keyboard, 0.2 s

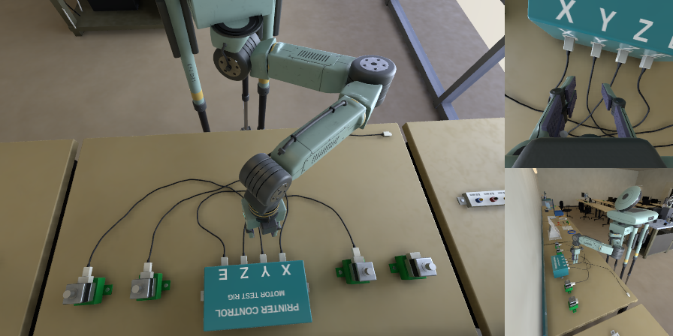R 33 624 111, 2 99 -17, -96 -3 -27, 44. Base. Camera 711, 1 91 41, 100 -1 0

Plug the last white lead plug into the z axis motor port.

> d37 r1 w30 k3 q6
